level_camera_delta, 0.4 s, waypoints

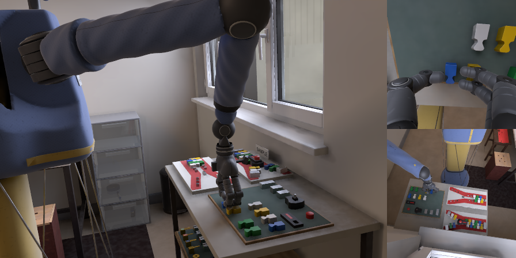R 83 509 1103, 0 100 -1, 26 -1 -97, 29, tips 0 -25 159, 15 26 160, -15 26 160. Camera 537, -2 21 98, 100 7 0

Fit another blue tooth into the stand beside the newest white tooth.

R501502500500500500491t500503500i500492500m500492500
